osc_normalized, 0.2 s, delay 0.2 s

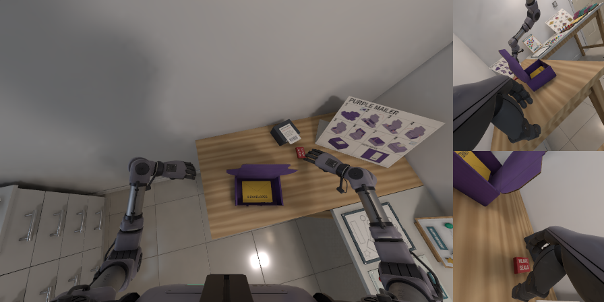R 449 -463 84, 38 -6 -92, 54 83 16, 75, tips 15 2 125, 25 92 125, 5 91 125, -15 92 121, -37 92 108. L 363 192 121, 1 -26 -97, -3 96 -26, 42, tips 15 -19 125, 23 -75 126, 5 -75 125, -13 -75 122, -34 -76 109. Base. Head 0 69. Camera 216 0 856, 36 0 -93, 0 -100 0

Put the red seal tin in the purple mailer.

[0.087, 0.030, -0.011, -0.045, -0.046, 0.206, -0.56, 0.000, 0.000, 0.000, 0.000, 0.000, 0.000, 0.000, 0.000, 0.000, 0.000, 0.000, 0.000, 0.000, 0.000, 0.000, 0.000, 0.000, 0.000, 0.000, 0.000, 0.000, 0.13, 0.000, 0.000, 0.000, 0.000, 0.000, 0.000, 0.000, 0.000, 0.000, 0.000, 0.000, 0.000, 0.000, 0.000, 0.000, 0.000, 0.000, 0.000, 0.000, 0.000]
